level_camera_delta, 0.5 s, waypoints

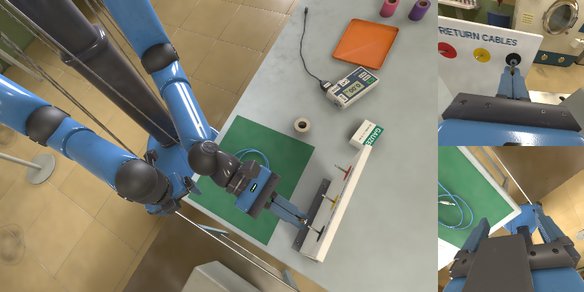R -239 609 109, 0 100 0, -87 0 -50, 94. L 51 504 42, 80 22 -56, -57 0 -82, 5. Camera 730, -20 90 38, 98 21 0

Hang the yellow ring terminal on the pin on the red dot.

R500500500 L531493580502500505495
